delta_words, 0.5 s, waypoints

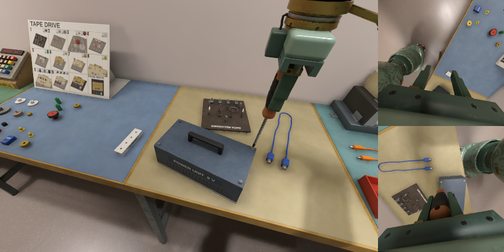R 166 173 262, -1 100 0, -35 0 -94, 32. L -361 130 234, 1 100 -1, 0 1 100, 50. Base. Head 0 43. Camera 1252, 0 68 73, 100 0 0

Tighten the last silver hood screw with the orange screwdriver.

R up 1 away 2 ccw 54 close 32 L right 0 B500500500
